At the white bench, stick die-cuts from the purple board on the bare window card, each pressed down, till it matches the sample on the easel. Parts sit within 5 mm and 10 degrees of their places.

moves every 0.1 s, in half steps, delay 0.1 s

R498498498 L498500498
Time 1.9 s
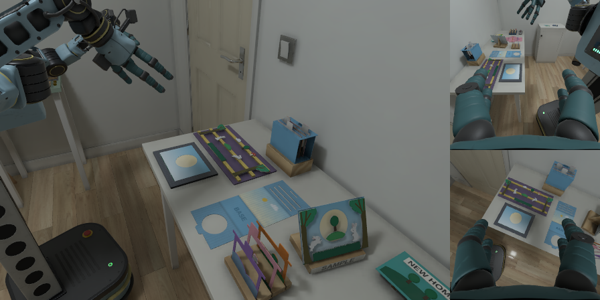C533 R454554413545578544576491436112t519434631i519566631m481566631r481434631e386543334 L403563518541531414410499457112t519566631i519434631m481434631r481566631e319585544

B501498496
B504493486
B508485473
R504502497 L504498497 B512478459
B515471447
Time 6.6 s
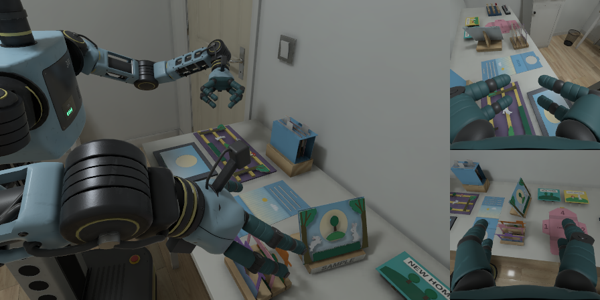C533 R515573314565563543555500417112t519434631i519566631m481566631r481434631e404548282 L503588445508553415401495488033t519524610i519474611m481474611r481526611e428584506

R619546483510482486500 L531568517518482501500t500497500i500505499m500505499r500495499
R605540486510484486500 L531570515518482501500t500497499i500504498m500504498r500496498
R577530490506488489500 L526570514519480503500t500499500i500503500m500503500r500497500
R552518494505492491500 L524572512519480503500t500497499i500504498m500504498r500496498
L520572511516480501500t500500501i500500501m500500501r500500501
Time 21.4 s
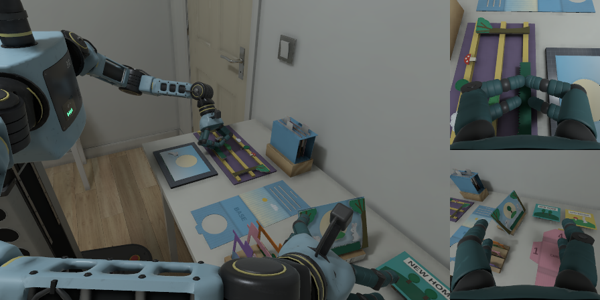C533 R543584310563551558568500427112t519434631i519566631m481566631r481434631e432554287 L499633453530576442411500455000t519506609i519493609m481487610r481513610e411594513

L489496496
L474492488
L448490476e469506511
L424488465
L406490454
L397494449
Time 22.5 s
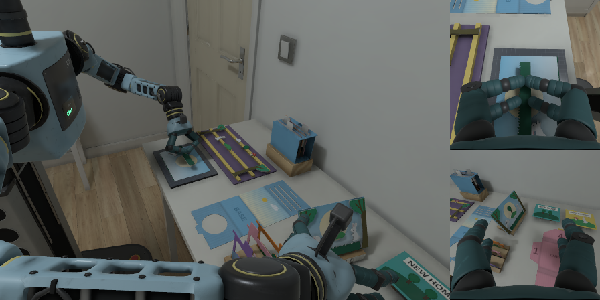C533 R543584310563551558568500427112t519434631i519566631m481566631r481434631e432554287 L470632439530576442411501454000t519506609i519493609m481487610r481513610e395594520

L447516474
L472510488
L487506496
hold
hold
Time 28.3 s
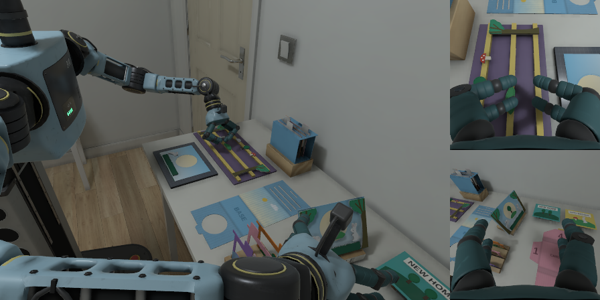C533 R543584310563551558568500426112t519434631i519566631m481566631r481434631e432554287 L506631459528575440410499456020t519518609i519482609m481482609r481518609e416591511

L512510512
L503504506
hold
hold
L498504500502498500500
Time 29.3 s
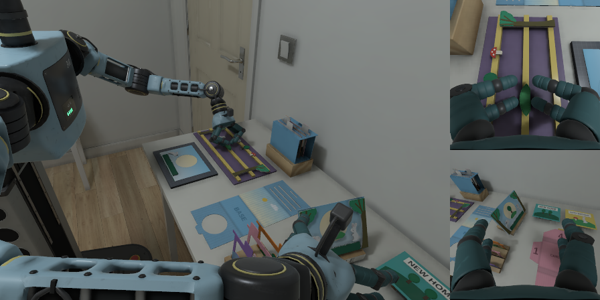C533 R543584310563551558568500427112t519434631i519566631m481566631r481434631e432554287 L510636462530575442411500455016t519515609i519484609m481484609r481516609e419592509

Lt500495500i500505500m500505500r500495500
Lt500495500i500505500m500505500r500495500
Lt500495500i500505500m500505500r500495500
Lt500495500i500505500m500500499r500500499
Lt500496500i500505500m500500499r500500499
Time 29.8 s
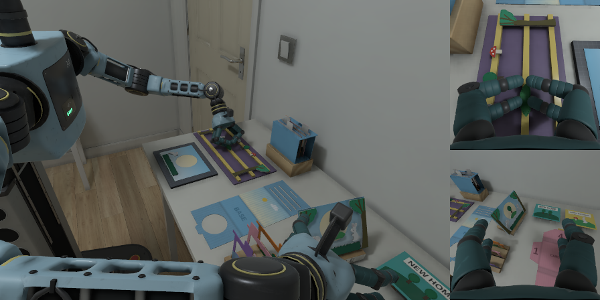C533 R543584310563551558568500427112t519434631i519566631m481566631r481434631e432554287 L510636462530576442411500454001t519508609i519491609m481488610r481512610e418592509

Lt500500499i500501499m500503498r500497498
L498496502t500500499i500501498m500504498r500496498
L498492502
L498484502t500499498i500502497m500505497r500495497
L498478500i500503498r500494497
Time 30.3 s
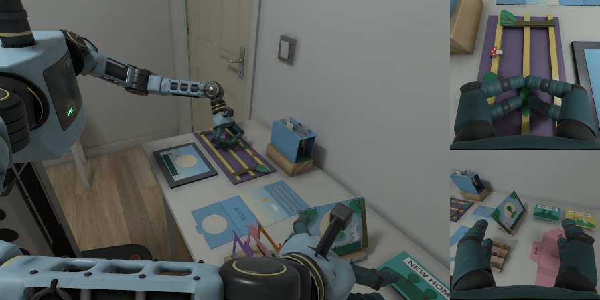C533 R543584310563551558568500427112t519434631i519566631m481566631r481434631e432554287 L510636462530576442411500454000t519507609i519493609m481488610r481512610e419592509

L498482500t500500499i500501499m500504498r500496498
hold
hold
hold
L485496496
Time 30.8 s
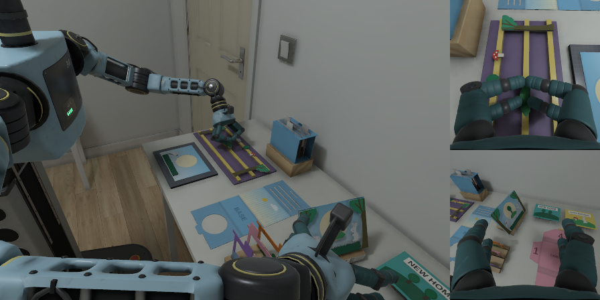C533 R543584310563551558568500426112t519434631i519566631m481566631r481434631e432554287 L511633462530576442411500454000t519507608i519493608m481488610r481512610e419591509

L472492486e481510507
L445488470
L420488454500502500500
L398490443
L387496435
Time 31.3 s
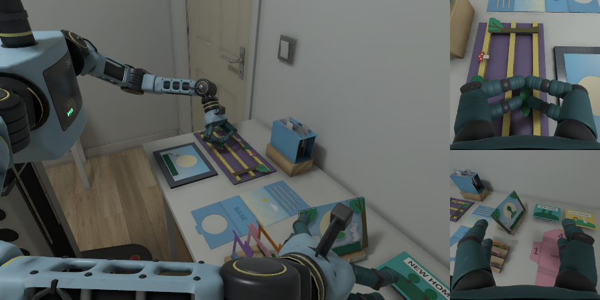C533 R543584310563551558568500427112t519434631i519566631m481566631r481434631e432554287 L501632456530576442411501454000t519507608i519493608m481488610r481512610e413593512

L382498431498502500500
L380502432498504500500
L384506433
L393512440
L418514452
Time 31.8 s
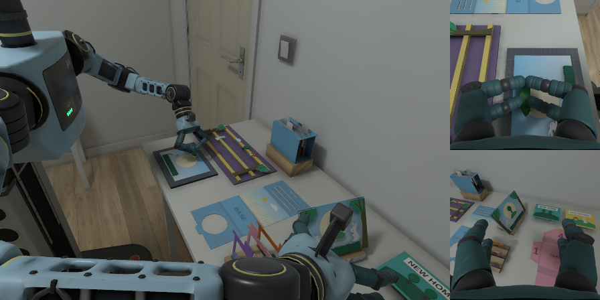C533 R543584310563551558568500427112t519434631i519566631m481566631r481434631e432554287 L477632442530576442410501455000t519507608i519493608m481488610r481512610e399593519

L442516469
L469512485
hold
hold
hold
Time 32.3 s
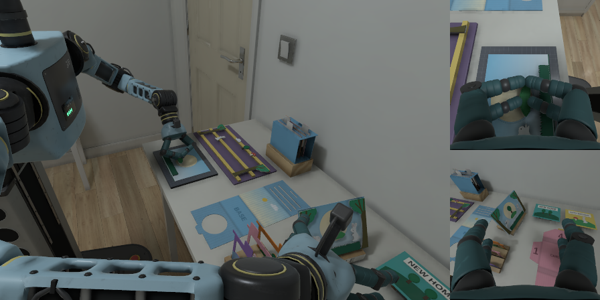C533 R543584310563551558568500427112t519434631i519566631m481566631r481434631e432554287 L467634437529575441410501456000t519507608i519493608m481488610r481512610e394594520

L498500500
hold
L498502500
L498510500
L498514500500498500500
L498514500
L498510500t500501501i500499500m500503498r500497498
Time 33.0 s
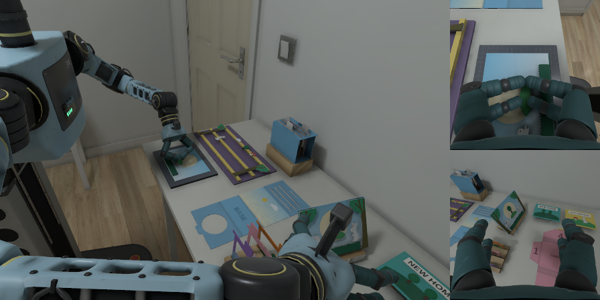C533 R543584310563551558568500427112t519434631i519566631m481566631r481434631e432554287 L467636437529575441410500456000t519507608i519493608m481488610r481512610e394594520

Lt500505501i500495501m500499499r500501499
Lt500509501i500491501m500495499r500505499
Lt500510501i500490501m500493500r500507500
Lm500494500r500506500
Lm500497500
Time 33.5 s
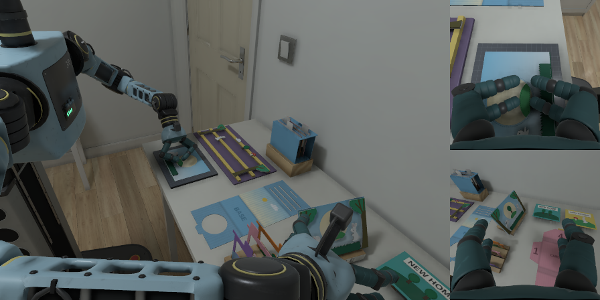C533 R543584310563551558568500427112t519434631i519566631m481566631r481434631e432554287 L467637437530575441411500455016t519516609i519484609m481484609r481516609e393595519

hold
hold
L498494502
L498488502
L503486504
L511488508
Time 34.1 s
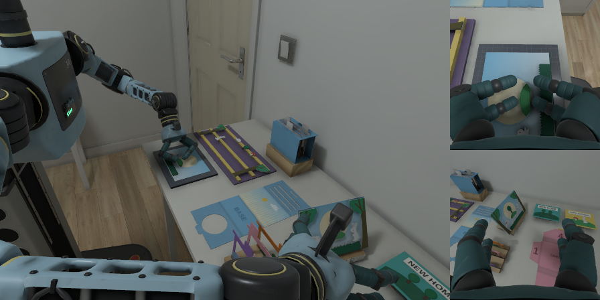C533 R543584310563551558568500427112t519434631i519566631m481566631r481434631e432554287 L467636437530576441411500455020t519518609i519482609m481482609r481518609e393594520

L518494511
L520500513
L513504508
L507508505
L500510500
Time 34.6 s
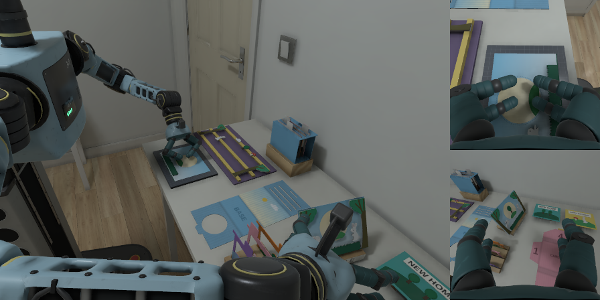C533 R543584310563551558568500427112t519434631i519566631m481566631r481434631e432554287 L471636439529576441411500455020t519518609i519482609m481482609r481518609e395594519

L496512499
L495510497
hold
L498508500
Lr500502503
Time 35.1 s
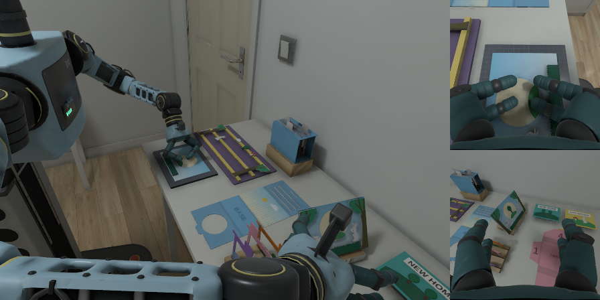C533 R543584310563551558568500427112t519434631i519566631m481566631r481434631e432554287 L471637438529576441411500455020t519518609i519482609m481482609r481516606e395595519

Lr500503504
hold
Lr500504505
L499500504
L501494508r500505506
L501488506
L501484504t500501500i500499500m500499500r500506505
L503482504500496500500r500504503
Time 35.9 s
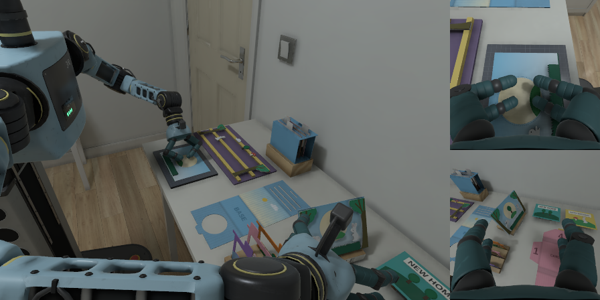C533 R543584310563551558568500427112t519434631i519566631m481566631r481434631e432554287 L471636439529576442411500455020t519518609i519482609m481482609r481520611e396594519

L509484507500490500500r500500498
L523484515500480500500m500499500r500498497
L536482521500468500500r500497497
L547482527498460500500r500498498
L551484528500456500500e510516484
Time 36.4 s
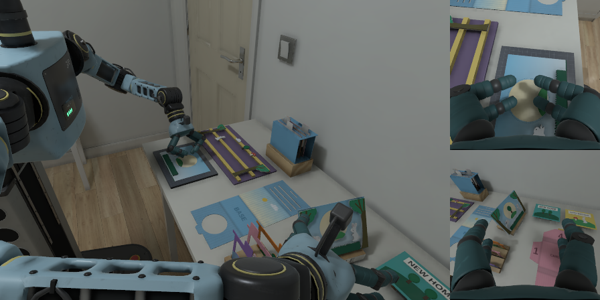C533 R543584310563551558568500426112t519434631i519566631m481566631r481434631e432554287 L476632441536576446417500444022t519519610i519481609m481481609r481520610e396594519

L555488530500454500500
L558490531500452502500
L558494531500452502500
L558496531500452502500
L558498531502454500500
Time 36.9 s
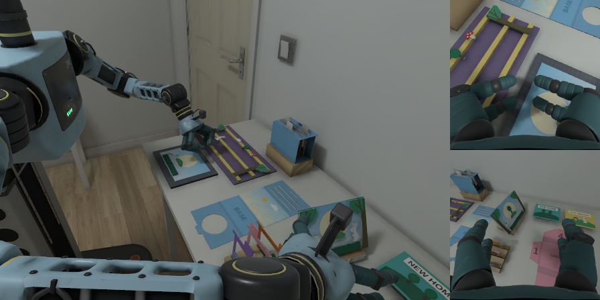C533 R543584310563551558568500426112t519434631i519566631m481566631r481434631e432554287 L489630447551577461440498420022t519519610i519481609m481480609r481519609e399597515

L558500531502454500500
L560500531502454500500
L560498531500452500500
L560498531500452502500
L558498531502452502500
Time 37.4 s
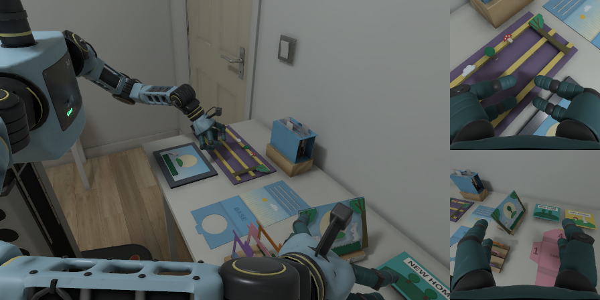C533 R543584310563551558568500426112t519434631i519566631m481566631r481434631e432554287 L502630454560577480471498404022t519519610i519481609m481480609r481519609e406601508

L559500529502452502500
L559500529502452500500
L559500529502454500500e555488463
L559500529502454500500e560476470
L560502531502454502500e564468472
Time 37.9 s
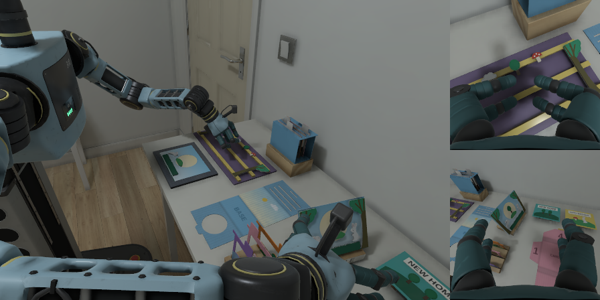C533 R543584310563551558568500426112t519434631i519566631m481566631r481434631e432554287 L516631460562578502505499400022t519519610i519481609m481480609r481519609e416602500

L559504529500454502500e563466466
L557508530500454502500e563462464
L551512526502458500500e559460464
L538512522502466500500e546466471
L525510514502478500500e531476477
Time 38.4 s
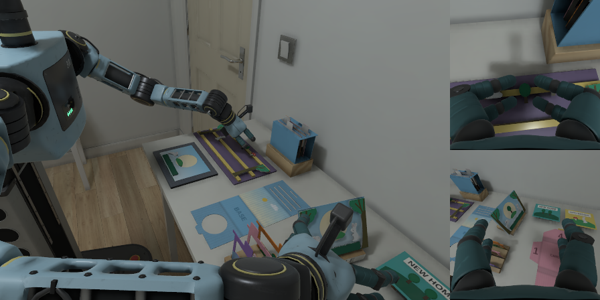C533 R543584310563551558568500426112t519434631i519566631m481566631r481434631e432554287 L528633467557579523537500407022t519519610i519481609m481480609r481519609e429595493

L511506508500488500500e518486485
hold
hold
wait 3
L496504501500498500500
L496510501
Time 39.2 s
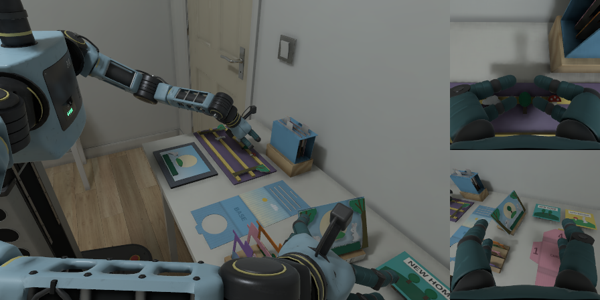C533 R543584310563551558568500427112t519434631i519566631m481566631r481434631e432554287 L531634468555579527544500410022t519519610i519481609m481480609r481519609e433592490

L496514501e504496499
L496514501500498500500t500495500i500505500m500505500r500495500e506492501
Le507490503
L498504502t500495500i500505500m500505500r500495500
L498502502t500495500i500505500m500505500r500495500
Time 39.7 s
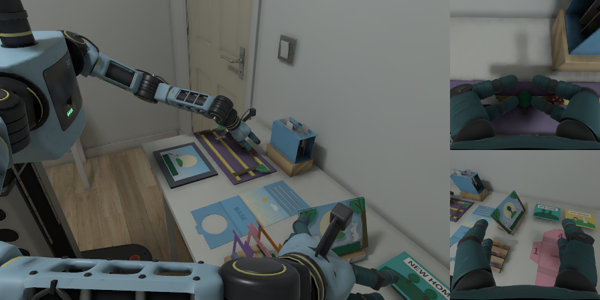C533 R543584310563551558568500427112t519434631i519566631m481566631r481434631e432554287 L530636468555579528545500411016t519516610i519484609m481483609r481516609e433591490

Lt500495500i500505500m500505500r500495500
Lt500495500i500505500m500505500r500495500
Lt500495500i500505500m500501500r500500499
Lt500495500i500505500m500500499r500500499
L498500502t500495500i500505500
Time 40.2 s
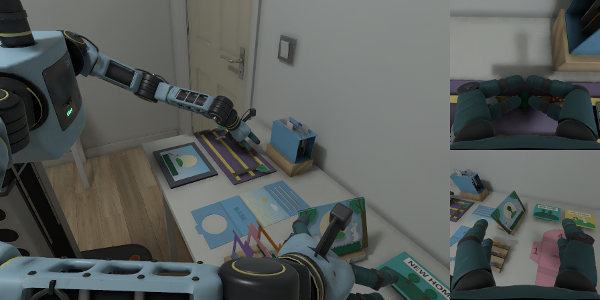C533 R543584310563551558568500427112t519434631i519566631m481566631r481434631e432554287 L530636468555579528546500411002t519509610i519491609m481487611r481513610e433591490

L498496502t500499498i500501498m500504497r500496498e505490505
L496492503i500501498e507484509
L496484503e508480511
L496478503r500496498e507482509
L498482500e507486505
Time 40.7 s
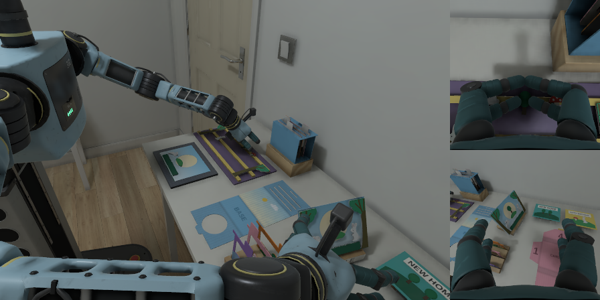C533 R543584310563551558568500427112t519434631i519566631m481566631r481434631e432554287 L530636468555579528546500411000t519507608i519493609m481487609r481513610e434589492

hold
L498496500
hold
hold
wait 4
L487494496e499494508
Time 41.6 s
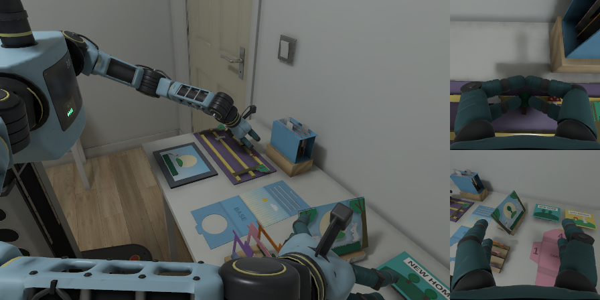C533 R543584310563551558568500427112t519434631i519566631m481566631r481434631e432554287 L530634468554579528546500411000t519507608i519493608m481487609r481513610e435587493

L472490490e497488519
L445488482e489482536
L419488472e485476547
L399492463500498500500e481480547
L388496459e478492538
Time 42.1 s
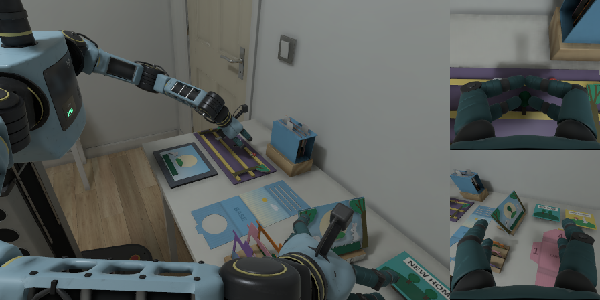C533 R543584310563551558568500427112t519434631i519566631m481566631r481434631e432554287 L521631464555579528545500411000t519507608i519493608m481487609r481513610e433585498

L384500455e476502530
L382500456e484496525
L382502456500498502500e493486519
L382502456e504474514
L386508457e513470504
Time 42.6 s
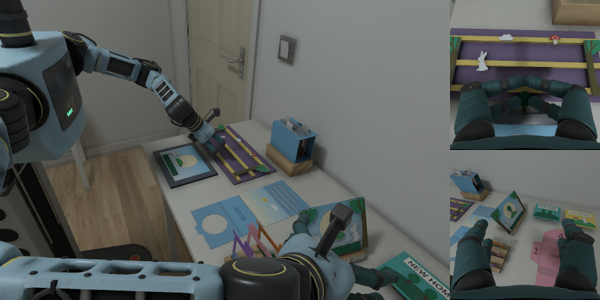C533 R543584310563551558568500427112t519434631i519566631m481566631r481434631e432554287 L497631455555578529546500411000t519507608i519493608m481487609r481513610e429583506

L395512462e516472500
L418516470e517480493
L444516480498498502500e513488492
L470512490e509494493
hold
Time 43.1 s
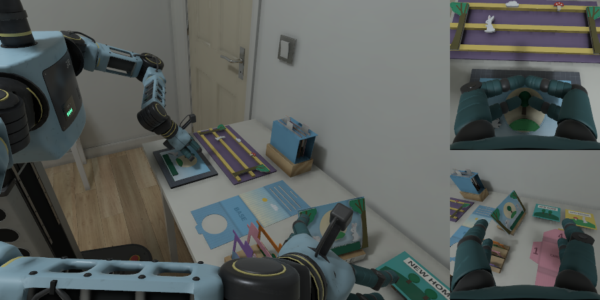C533 R543584310563551558568500427112t519434631i519566631m481566631r481434631e432554287 L478634448555579529547500412000t519507608i519493608m481487609r481513610e431578506

hold
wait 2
L498506498500498500500
L498514498500494500500e510498488
L498516498e514494486
L498512500m500504498e513488490
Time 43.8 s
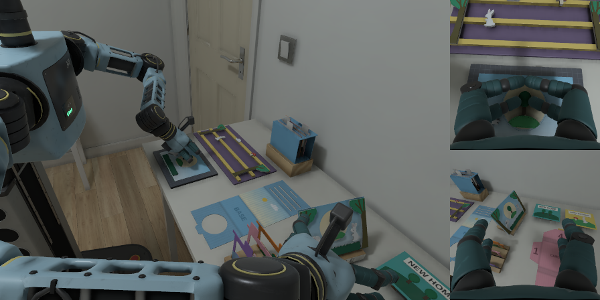C533 R543584310563551558568500427112t519434631i519566631m481566631r481434631e432554287 L478636448554579530548500412000t519507608i519493608m481487609r481513610e432578505

L498508500t500503501i500497500m500502499r500498499
Lt500509501i500492500m500497499r500503499
L498500502t500512501i500488501m500494500r500506500
Lt500510500m500493500r500507500
Lm500495500r500505500
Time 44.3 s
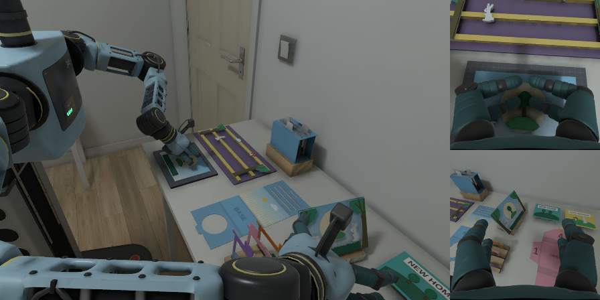C533 R543584310563551558568500427112t519434631i519566631m481566631r481434631e432554287 L478637448553579530550500413012t519514609i519487609m481485609r481515609e434576504

Li500497500
hold
L498498500
L498492500e506490497
L500486500e510482496
L505486491e517480489
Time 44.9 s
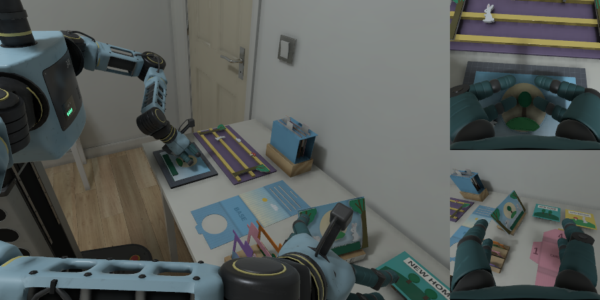C533 R543584310563551558568500427112t519434631i519566631m481566631r481434631e432554287 L478637448553579530550500413023t519520609i519480609m481480609r481520609e434576504

L508492485e521484479
L511498482
L510502484
L507504491
L501508496
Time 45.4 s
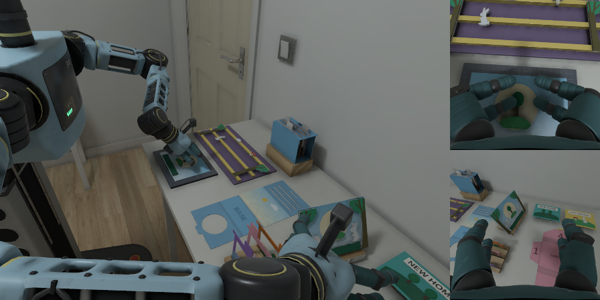C533 R543584310563551558568500426112t519434631i519566631m481566631r481434631e432554287 L480636445553579531550500413023t519520609i519480609m481480609r481520609e437573501

L500510502
L499512506
L499510506
hold
Lm500499502
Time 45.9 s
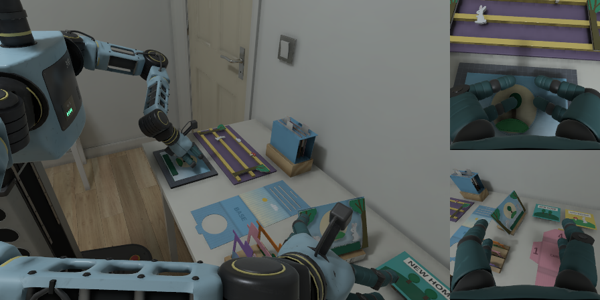C533 R543583310563551558568500427112t519434631i519566631m481566631r481434631e432554287 L480637445553579531550500413023t519520609i519480609m481481607r481520609e437574501

Lm500498503
Lm500498504
hold
L498502500m500497505
L497496496
L497490496m500497505
L498484498m500497504
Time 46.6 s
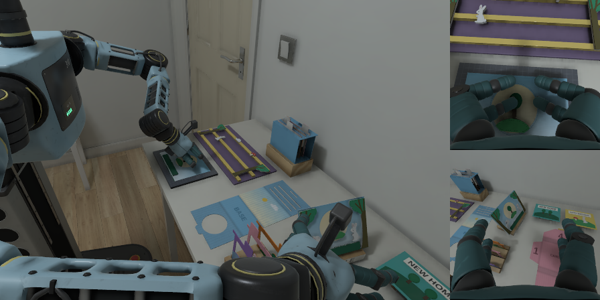C533 R543584310563551558568500427112t519434631i519566631m481566631r481434631e432554287 L480637445553579530549500413023t519520609i519480609m481481608r481520609e437574501

L501480504500498498500t500499500i500502499m500501500r500498499
L504476514500496498500t500497499i500504498m500506496r500496498
L515476534500492500500i500505497r500495497
L530474562500486500500t500499500i500501500m500502499r500499500
L544478588500482500500t500498500i500502500m500503499r500498500
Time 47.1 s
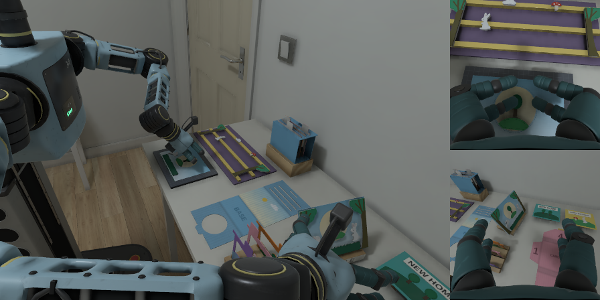C533 R543584310563551558568500427112t519434631i519566631m481566631r481434631e432554287 L481633446553579531551500414018t519518608i519483608m481483608r481517608e437572502

L553484603500478500500t500500501i500499501m500500501r500500501
L556490613500476500500t500498499i500503499m500503499r500497499
L556494615500476500500t500499500i500500501m500501500r500500501
L556500613500476500500t500498499i500503499m500503499r500497499
L553508609500478500500t500500501i500499501m500499501r500501501
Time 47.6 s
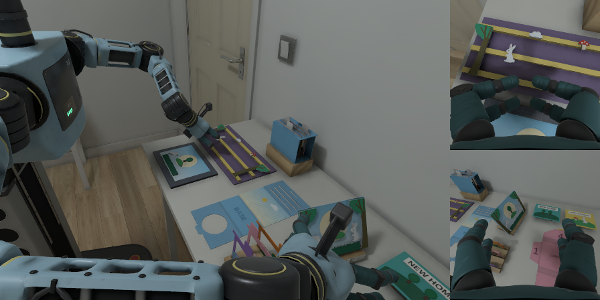C533 R543584310563551558568500427112t519434631i519566631m481566631r481434631e432554287 L493630467547579539564500423015t519516608i519485608m481485608r481515608e431567511

L544514590500480498500i500499501
L533518566502486498500
L518516538
L507510519500496500500
hold
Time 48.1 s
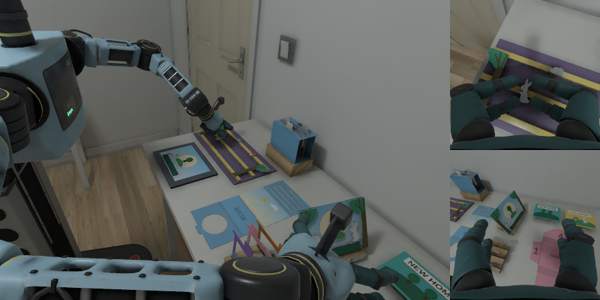C533 R543584310563551558568500427112t519434631i519566631m481566631r481434631e432554287 L502633484541579545573500432015t519516609i519484609m481485609r481516608e429567513

L498500502
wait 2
L496504501
L494510499500498498500
L494514499
L496514501t500495500i500505500m500505500r500496500
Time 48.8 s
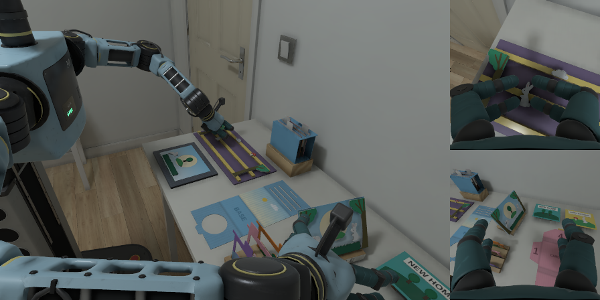C533 R543584310563551558568500427112t519434631i519566631m481566631r481434631e432554287 L502634485541580545574500433016t519516609i519484609m481485609r481516608e429568513

L498510500
L498506500t500495500m500505500r500496500
Lt500495500i500505500m500505500r500496501
Lt500495500i500505500m500505500r500496500
Lt500495500i500505500m500500501r500495500
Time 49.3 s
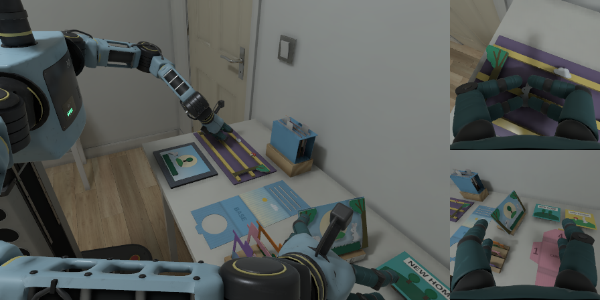C533 R543584310563551558568500427112t519434631i519566631m481566631r481434631e432554287 L502636485541579545575500433004t519510609i519489609m481490609r481512609e429569513

Lt500496500i500505500m500499500r500495500
Lt500500499i500501499m500502498r500498499
Lt500500498i500501498m500504497r500498498
L496496503r500499498
L498492502t500499499
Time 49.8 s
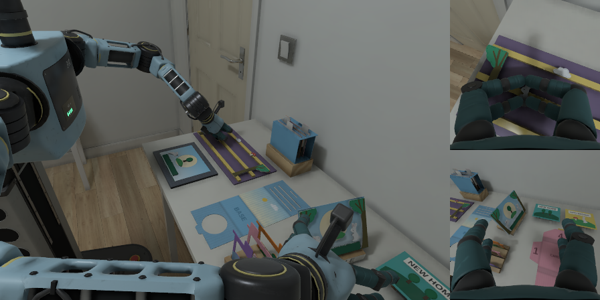C533 R543584310563551558568500427112t519434631i519566631m481566631r481434631e432554287 L502636485541579545575500433000t519507609i519493609m481490610r481509609e429569513

L498484502
L498480502
L498482502
hold
hold
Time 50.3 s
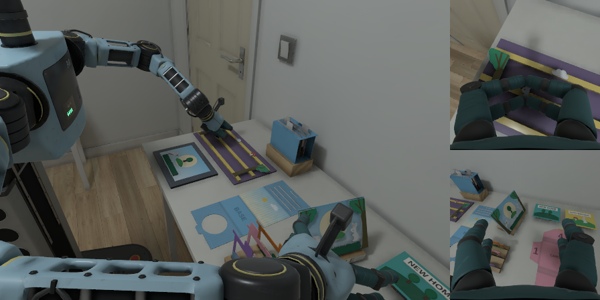C533 R543584310563551558568500427112t519434631i519566631m481566631r481434631e432554287 L502634485541579545574500433000t519507608i519493608m481491609r481510610e429568513

hold
L490496489
L482494474
L467492446
L455492422500502500500
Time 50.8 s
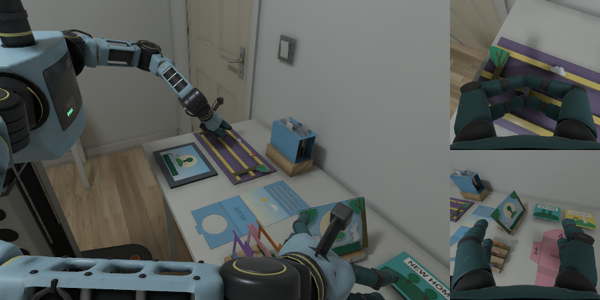C533 R543584310563551558568500427112t519434631i519566631m481566631r481434631e432554287 L501633483541579545575500433000t519507608i519493608m481491609r481510610e429568513

L444494399
L438496390500502500500e537512452
L435498385500502500500e542512443
L435498385e550496431
L433498383500502502500e556478420
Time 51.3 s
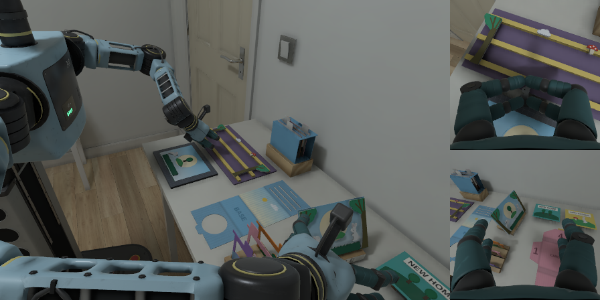C533 R543584310563551558568500426112t519434631i519566631m481566631r481434631e432554287 L489632461542579545573499432000t519507608i519493608m481491609r481510610e435570506

L433500385500502502500e559464410
L436506389500504502500e553468401
L442512400e541482402
L455516422e526496423
L468516448e516498445
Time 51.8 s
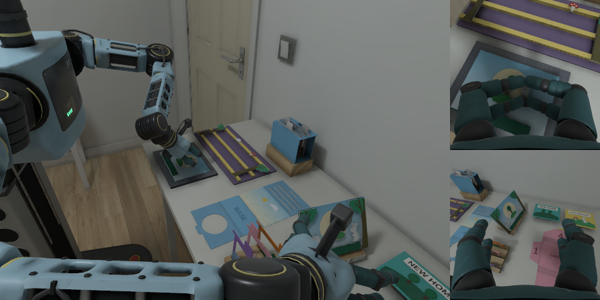C533 R543584310563551558568500426112t519434631i519566631m481566631r481434631e432554287 L475633437543579544572500431000t519507608i519493608m481491609r481510610e446565487

L484512474e509494468
Le504496487
hold
hold
hold
L496504501
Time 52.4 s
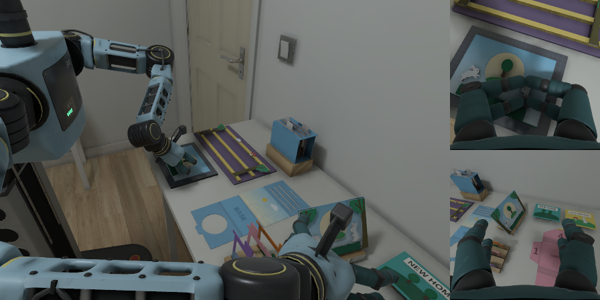C533 R543584310563551558568500427112t519434631i519566631m481566631r481434631e432554287 L472635432542579544572500431000t519507608i519493608m481491609r481510610e448565480

L496510503
L496514503500502498500
L498512502
Lt500502500i500498500m500501499r500500498
L498502500500500500500t500506500i500494500m500496499r500503499
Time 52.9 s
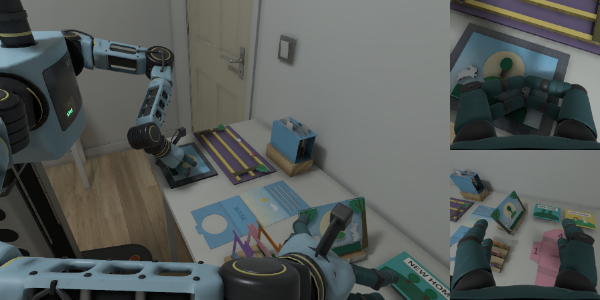C533 R543584310563551558568500427112t519434631i519566631m481566631r481434631e432554287 L472637432543579544571500430000t519507608i519493608m481491609r481510609e448565480

Lt500509501i500492501m500493500r500506500
Li500493501
hold
hold
hold
hold
